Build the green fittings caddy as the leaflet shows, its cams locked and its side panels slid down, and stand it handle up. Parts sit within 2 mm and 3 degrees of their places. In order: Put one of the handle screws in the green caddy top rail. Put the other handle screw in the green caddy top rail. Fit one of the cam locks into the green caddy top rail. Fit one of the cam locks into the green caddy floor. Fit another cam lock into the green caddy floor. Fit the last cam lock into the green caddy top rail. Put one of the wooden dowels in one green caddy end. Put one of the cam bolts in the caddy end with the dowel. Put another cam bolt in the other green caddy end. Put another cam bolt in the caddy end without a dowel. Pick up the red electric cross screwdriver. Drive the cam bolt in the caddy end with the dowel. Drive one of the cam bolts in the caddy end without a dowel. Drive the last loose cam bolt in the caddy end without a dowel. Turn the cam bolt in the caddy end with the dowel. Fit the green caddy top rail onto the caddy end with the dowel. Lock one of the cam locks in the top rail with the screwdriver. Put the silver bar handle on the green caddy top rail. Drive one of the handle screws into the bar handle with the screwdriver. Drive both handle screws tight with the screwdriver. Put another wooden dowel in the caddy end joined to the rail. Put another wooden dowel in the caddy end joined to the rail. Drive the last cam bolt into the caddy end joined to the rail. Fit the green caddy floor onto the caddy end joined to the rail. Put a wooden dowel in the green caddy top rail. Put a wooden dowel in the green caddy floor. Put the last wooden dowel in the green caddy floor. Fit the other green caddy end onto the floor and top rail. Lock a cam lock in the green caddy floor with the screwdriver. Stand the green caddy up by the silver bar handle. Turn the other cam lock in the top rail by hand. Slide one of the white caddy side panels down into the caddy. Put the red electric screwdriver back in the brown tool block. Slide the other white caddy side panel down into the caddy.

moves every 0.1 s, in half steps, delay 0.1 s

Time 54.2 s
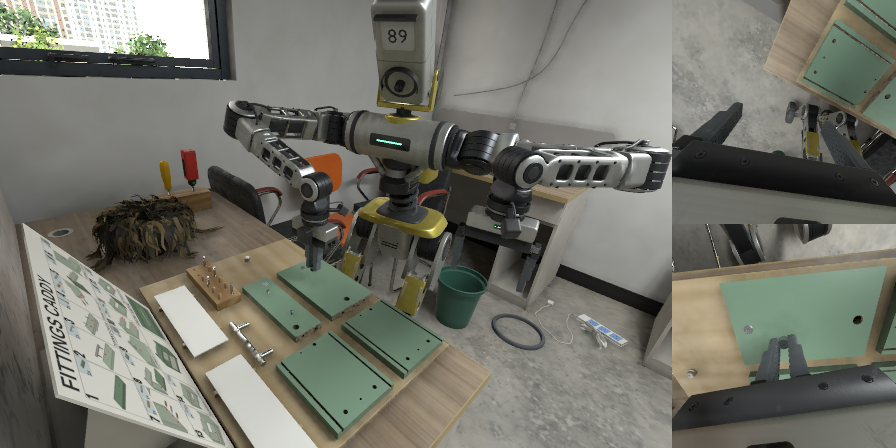C525 R496618431500600500579500439013e444536475 L579588384500600500417500556110e649535404

R526498478500462500500
R524498479500464500500
R524498479500464500500
R523498478500462500500
R523498478500462500500
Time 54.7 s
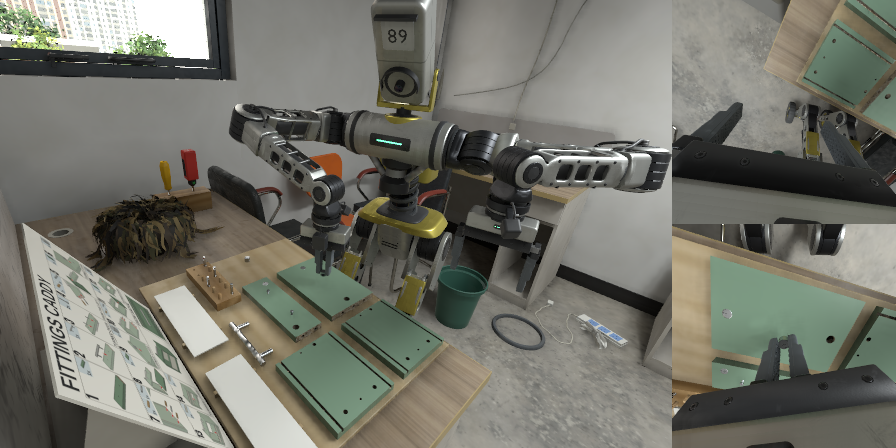C525 R502617425500600501595500470013e449537468 L579588384500600500417500556110e649535404

R524498479500462500500
R526498478500464500500
R524498476500464500500
R523498478500462500500e524498479
R524498479499462499500
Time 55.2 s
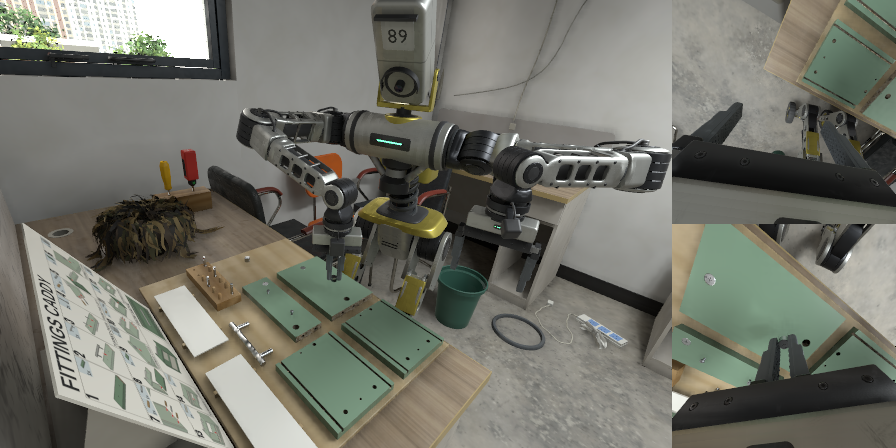C525 R509617419500600501600500505013e456538462 L579588384500600500417500556110e649535404

R524498479499464499500
R524500479500464500500
R524502476500464500500
R521510479500466500500
R513528487500478500500
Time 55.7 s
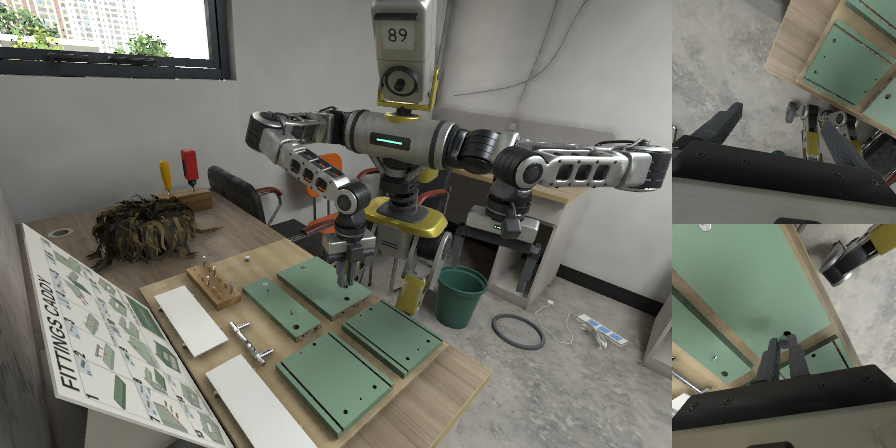C525 R515617413500600501592500539013e462539457 L579588384500600500417500556110e649535404

R506540497
R501530499
hold
hold
hold
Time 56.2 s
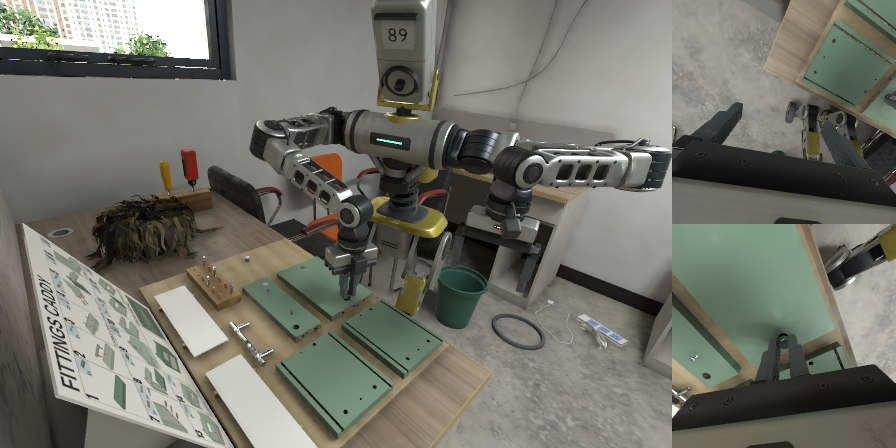C525 R517623412500600501589500545013e465543455 L579588384500600500417500556110e649535404

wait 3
R499506501500498500500
R497512503
R499516501
R501516501
R501512501
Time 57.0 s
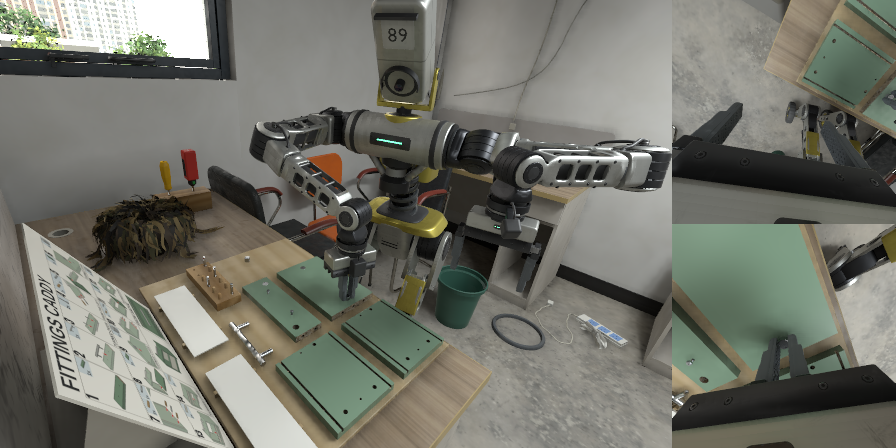C525 R516626412500600501589500545013e465545455 L579588384500600500417500556110e649535404

hold
hold
R500504500500500500500
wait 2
R504492501500500500510
R510482504500500500509
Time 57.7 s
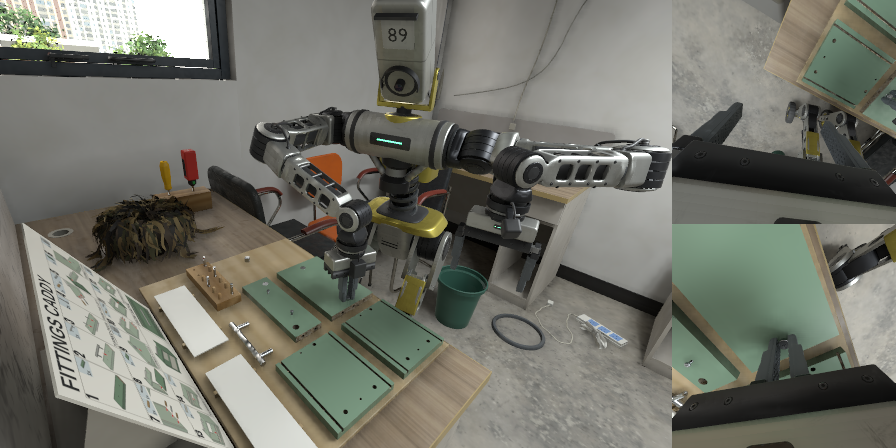C525 R516626412500600500589500545013e465545455 L579588384500600500417500556110e649535404

R517486509
R520500512
R513512507
R504516501
hold
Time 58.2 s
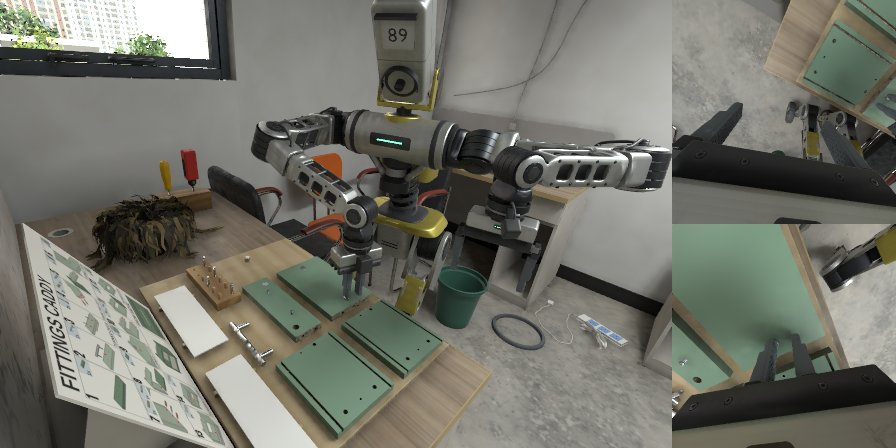C525 R520625414500600500589500545022e466544455 L579588384500600500417500556110e649535404

R500504500
R500502500
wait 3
R499472501
R491446506500504500504
R462450521500512500500
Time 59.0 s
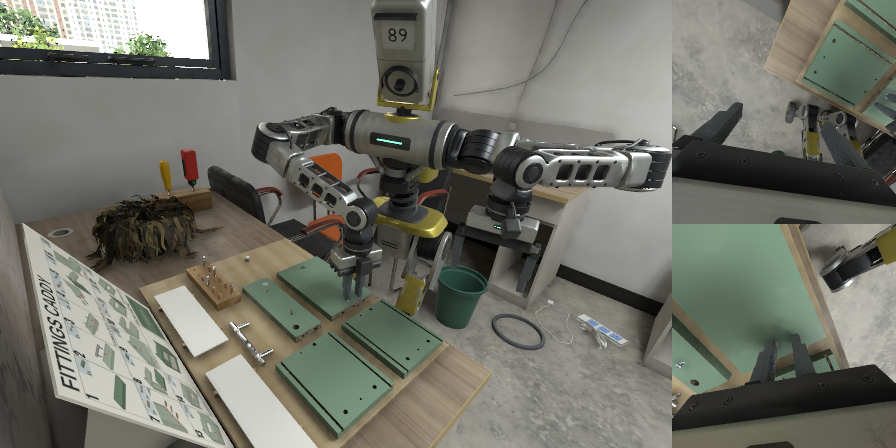C525 R520624414500600500589500545022e466544455 L579588383500600500417500556110e649535404

R429472539500522500500
R410488549500528500500e427474560
R408496551500528500500
R406500553501530501500
R405502554503530500500
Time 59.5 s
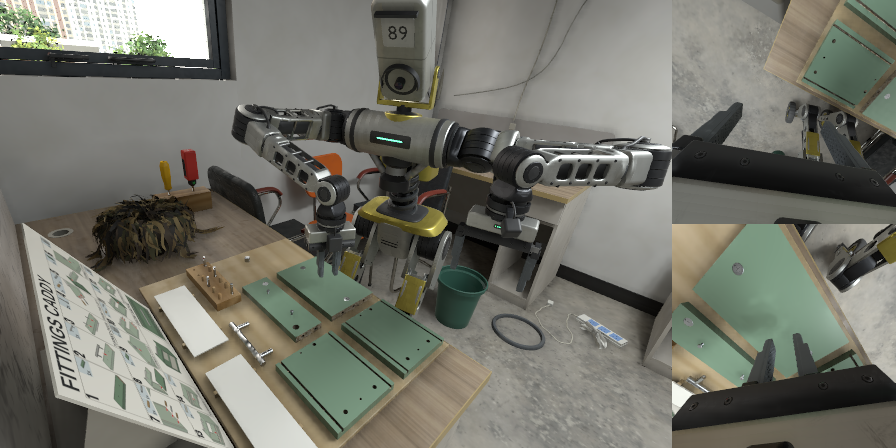C525 R502617424500600500596500527026e450536468 L579588383500600500417500556110e649534404

R405502554500530500500
R406502553500530500500
R406502553500528500500
R406500553501528501500e466494592
R405500554501530501500e475494592
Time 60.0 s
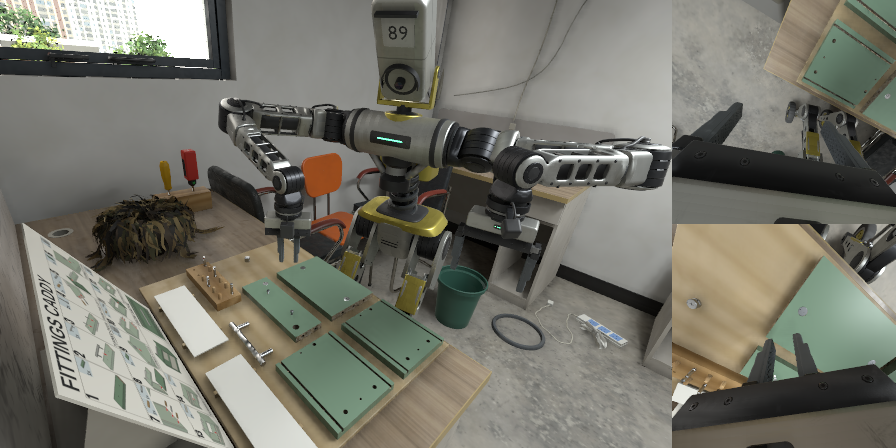C525 R476617439500600500600500499026e435536492 L579588384500600500417500556110e649534404

R406500553500530500500e481500595
R406502553500528500500
R412504550501526501500
R439520535501518501500
R470534515500510500500
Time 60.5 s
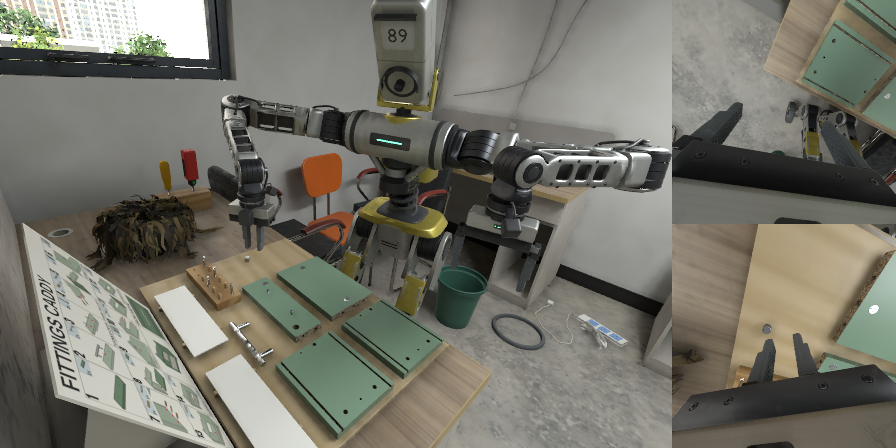C525 R451617453500600500596500473026e430536517 L579588384499600500417500556110e649535404

R490528504
hold
hold
hold
hold
hold
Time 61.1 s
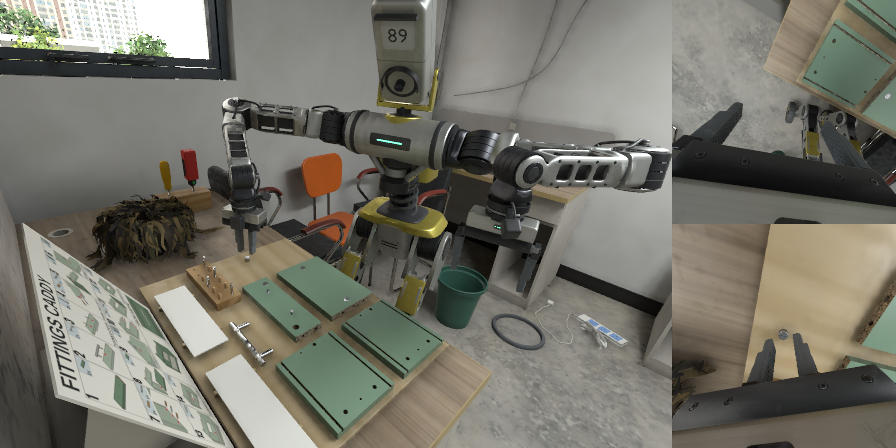C525 R447622455500600500595500468026e430539519 L579588384500600500417500556110e649535404

hold
R500514500
R501526501501500501500
R500530503
R500524500
R500514500
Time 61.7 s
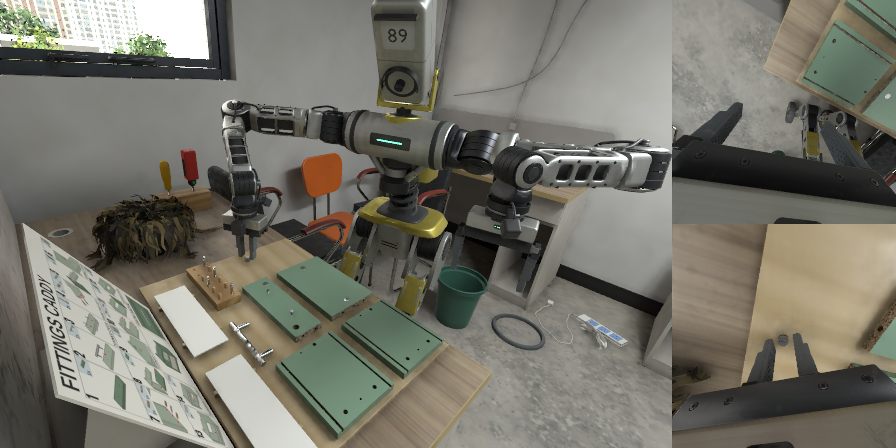C525 R447627456500600501595500468026e430540518 L579588384500600500417500556110e649535404

hold
hold
R500498500500500500474
hold
R500500500
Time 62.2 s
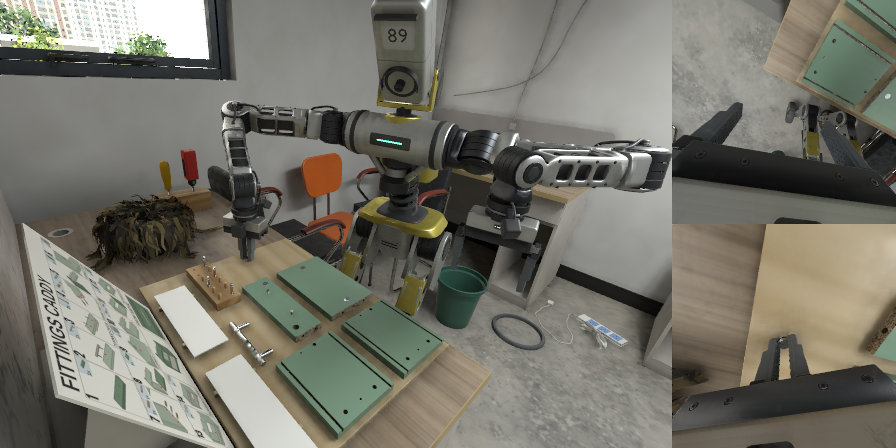C525 R447628456500600500595501468013e430541517 L579588384500600500417500556110e649535404

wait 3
R501472499500504500500
R503448494500508500500e501476507
R510458485500520500500
R516484476500532500500
R517496472500536500500
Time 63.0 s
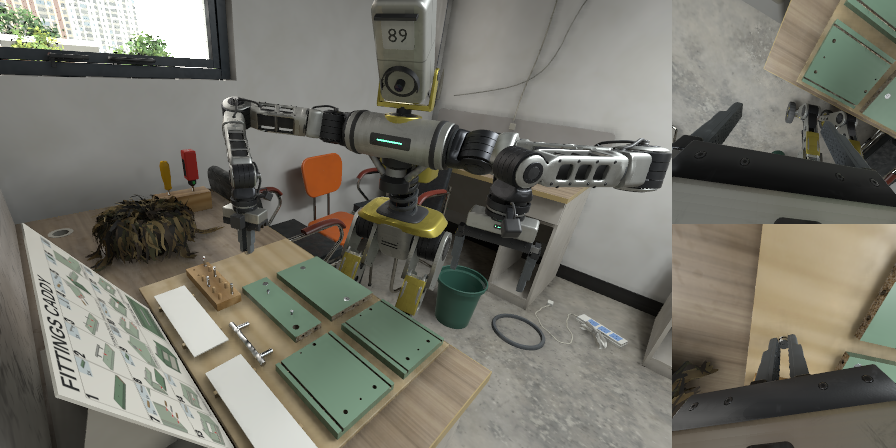C525 R448621454500600500592501461013e430537517 L579588384500600500417500556110e649535404

R516498470500536500500
R516498470500538500500
R517498472499538499500
R517498472499536499500
R517498472500536500500
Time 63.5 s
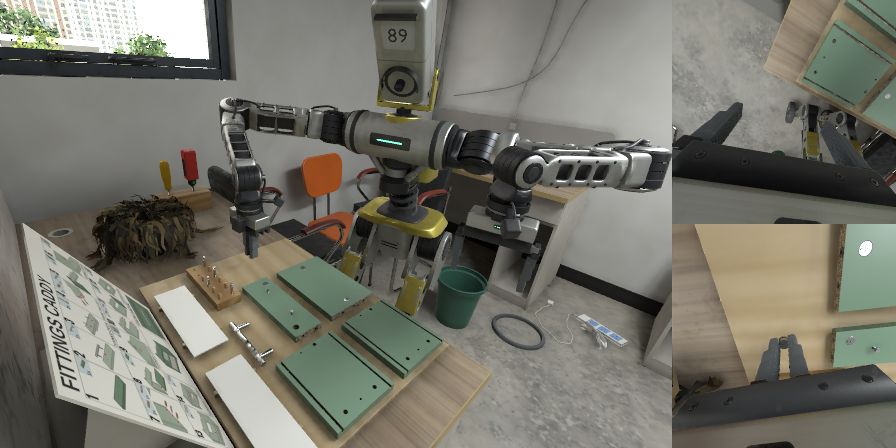C525 R453620446500600500573500432013e430537509 L579588383500600500417500556110e649535404

R519498471500538500500
R517498472500538500500e509494463
R517498472500536500500
R516496470499536501500
R517498472499538499500
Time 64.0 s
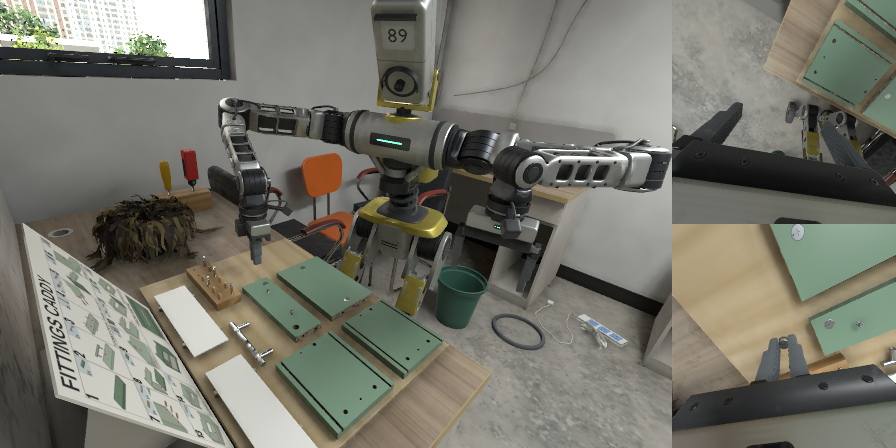C525 R457620439500600501545501411013e432537500 L579588384500600500417500556110e649535404

R517498472499538499500
R517498472500536500500
R519498471500536500500
R517498472500538500500
R517498472500538500500
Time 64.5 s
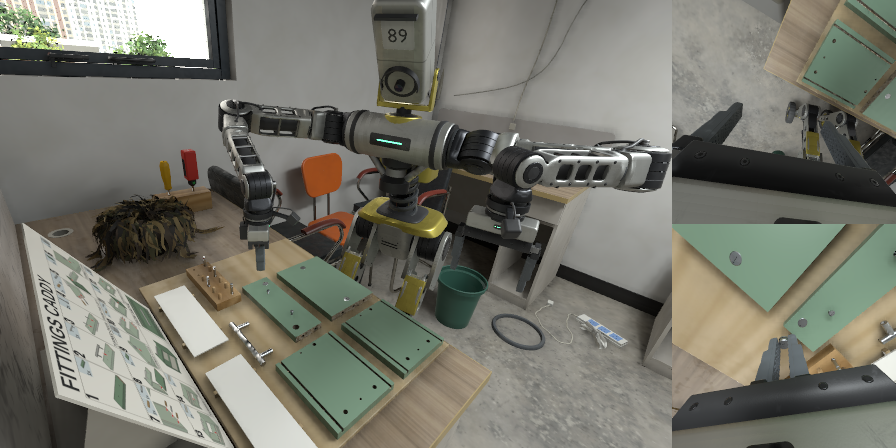C525 R462619431500600500512500401013e435537492 L579588384500600500417500556110e649535404

R517498472500536500500
R517498472500536500500
R517498472500538500500
R516498470499538501500
R516498470499536501500e516492473
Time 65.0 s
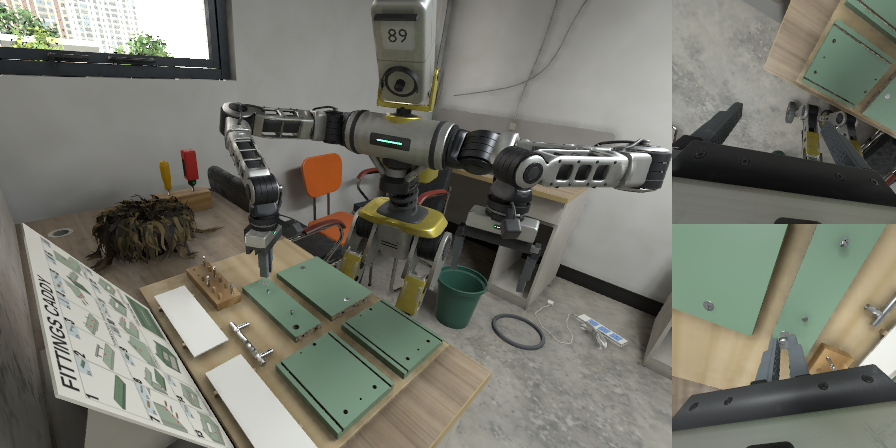C525 R467619423500600501476501403013e438538484 L579588384500600500417500556110e649535404

R517498472499536499500
R517498472499538499500
R517498472500538500500
R519498471500536500500
R517498472500536500500
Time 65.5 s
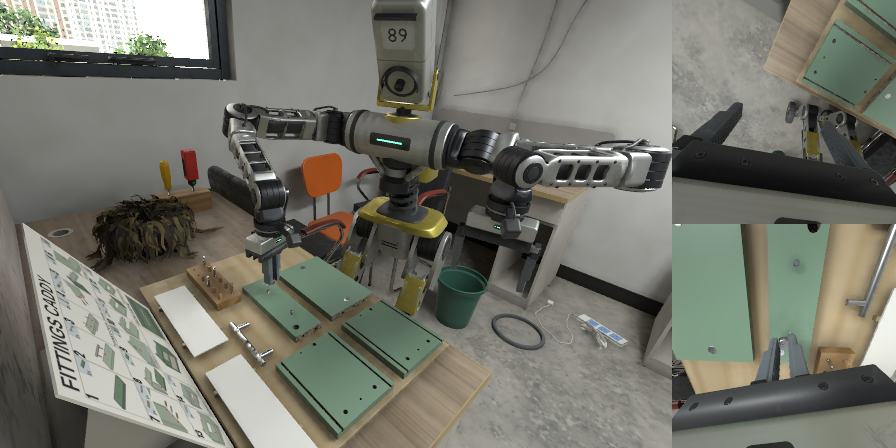C525 R471618415501600500444500417013e443538477 L579588384500600500417500556110e649535404

R517498472500538500500
R517498472500538500500
R517498472500536500500
R517498472500536500500
R517498472500536500500
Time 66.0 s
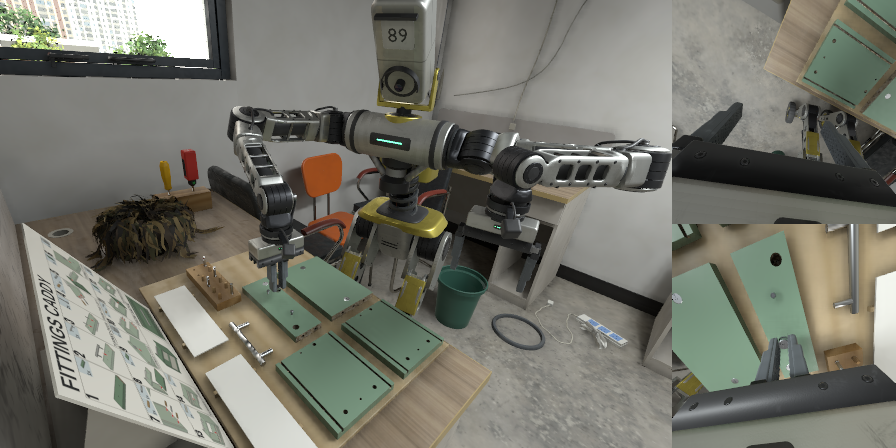C525 R476618407501600500419501442013e448538470 L579588384500600500417500556110e649535404

R517498472499538501500
R516498470499538501500
R516498470499536499500
R517498472499536499500
R517498472500538500500
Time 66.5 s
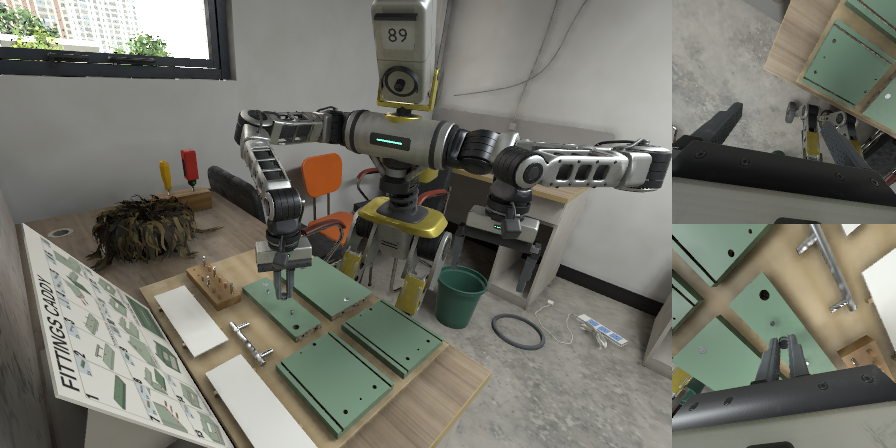C525 R481617400501600500404500473013e454540463 L579588384500600500417500556110e649535404

R519498471500538500500
R517498472500536500500
R517498472500536500500
R517498472500536500500
R517502472499536501500
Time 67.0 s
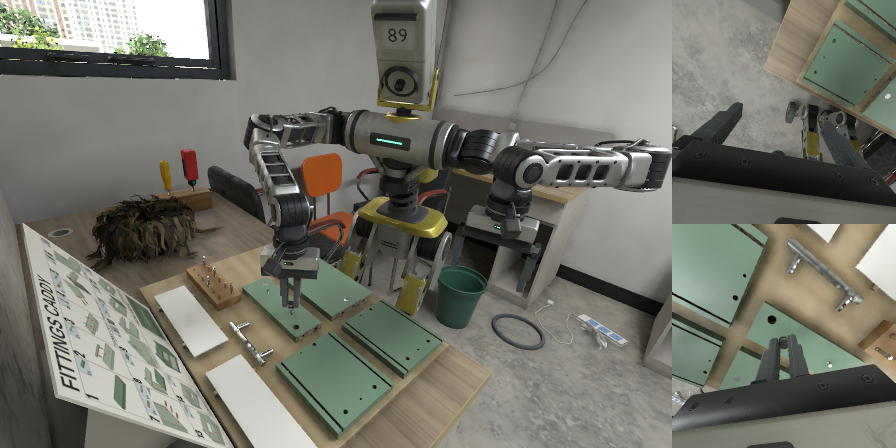C525 R485616392501600500400501508013e462541457 L579588384500600500417500556110e649535404

R516510473499534501500
R509528483500522500500
R503540494
R499530499
hold
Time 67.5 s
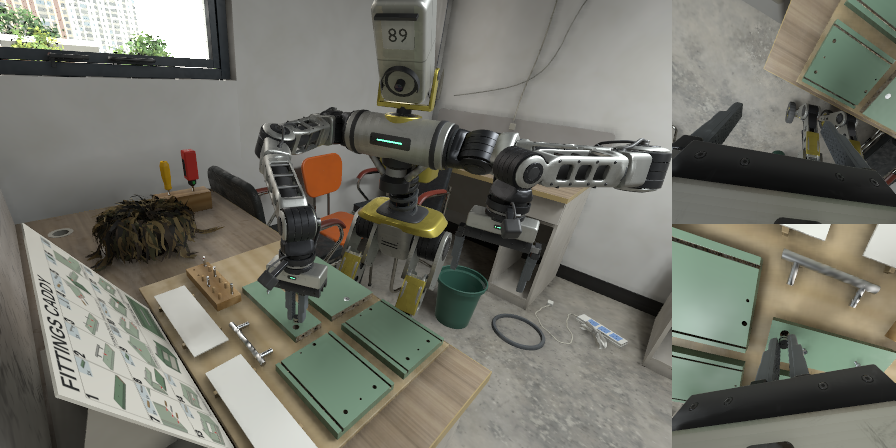C525 R489622387500600500405500532013e469546453 L579588383500600500417500556110e649535404

R500500500
hold
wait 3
R500506500
R499514501
R499518501
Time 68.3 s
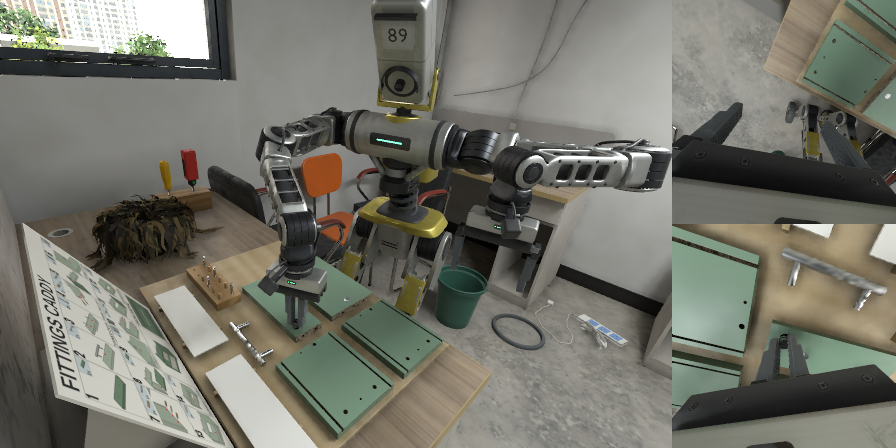C525 R489624387500600500405500531013e469547453 L579588384500600500417500556110e649535404

R499518499
R500512500
hold
hold
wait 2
R503492500500500500510
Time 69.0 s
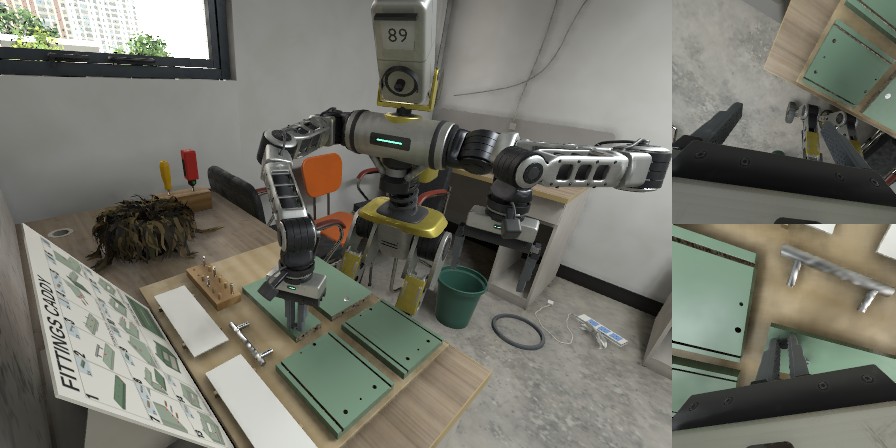C525 R488626387500600499405500531013e470548453 L579588384500600500417500556110e649535404

R507482499
R516484493499500499500
R523498492
R517510495
R507514499
